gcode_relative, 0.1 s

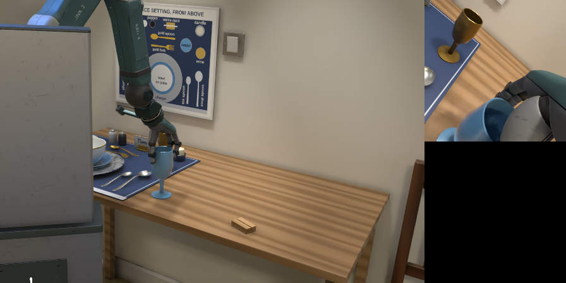R 334 -332 126, -1 0 -100, 58 -81 -1, 58, tips 15 8 125, 21 82 126, 4 81 126. Base. Camera -966 -99 583, 92 -27 -29, -27 -96 6

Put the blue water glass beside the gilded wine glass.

G91 G1 X-0.1 Y0.0 Z1.6 A0.0 B0.0 C0.0 S41.2
M100 (thumb) 0.0 4.7 0.0
M100 (index) 0.0 -2.7 -0.2
M100 (middle) 0.0 -1.7 0.0
